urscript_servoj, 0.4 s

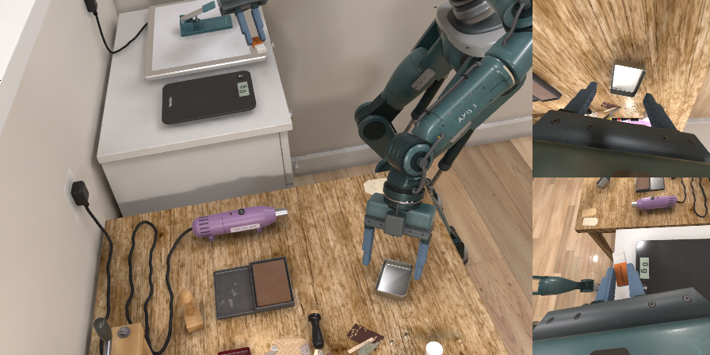R joints 84 -2 -72 55 -75 73 -50, 516 165 986, -14 64 -75, 97 22 1, 21. L joints 12 92 -40 72 84 -47 46, 355 726 799, 21 32 -92, -85 53 -1, 82. Torso joints 342. Camera 558 1373 1628, -1 -75 -66, -98 12 -12
servoj([1.4708, -0.0384, -1.2651, 0.9541, -1.3024, 1.2774, -0.8749]) # right
rq_move(207) # right
servoj([0.2113, 1.6066, -0.7004, 1.2495, 1.4696, -0.8129, 0.8030]) # left
rq_move(65) # left
set_torso([0.342])

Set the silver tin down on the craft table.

rq_move(255) # right
servoj([0.2119, 1.5949, -0.6973, 1.2398, 1.4493, -0.8230, 0.8409]) # left
